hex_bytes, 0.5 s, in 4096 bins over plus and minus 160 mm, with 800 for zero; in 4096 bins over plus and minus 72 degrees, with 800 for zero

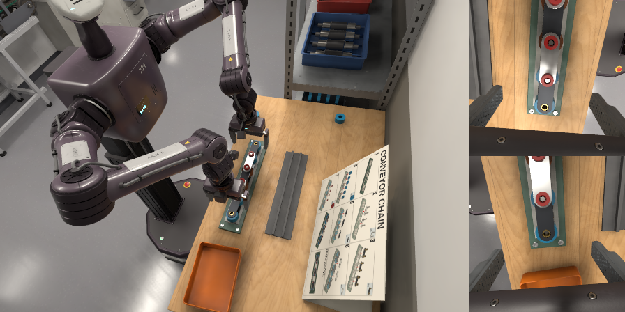R -117 807 414, 0 100 0, 95 0 -31, 110. L -41 808 649, 0 100 0, -95 0 31, 110. Base. Camera 944, -10 80 59, 99 12 0

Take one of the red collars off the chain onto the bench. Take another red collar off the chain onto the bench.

C037F69308048028027797F57FA9BE7FA7FB8017AF800800800
